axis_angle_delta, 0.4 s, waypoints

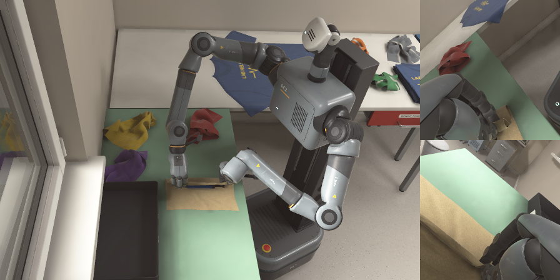R 563 -53 823, -1 0 -100, 40 91 0, 0, tips 16 41 122, 24 53 125, 6 52 124, -13 48 121. L 389 24 825, 1 0 -100, 40 92 1, 0, tips 16 -45 120, 24 -56 124, 6 -56 123, -13 -53 121. Base. Camera 1052 847 2133, -39 -58 -72, -87 48 8

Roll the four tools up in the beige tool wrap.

right position: 0.2 0.2 -0.1; rotation: 0.43 -0.77 -0.47 0.1; thumb: 0.4 2.5 -1.2; index: -0.1 -1.7 -0.8; middle: 0.0 -0.8 -0.4; ring: 0.0 0.0 0.0
left position: 0.1 0.2 -0.1; thumb: 0.4 -1.9 -0.9; index: -0.1 1.5 -0.6; middle: 0.0 0.6 -0.2; ring: 0.0 -0.1 0.0
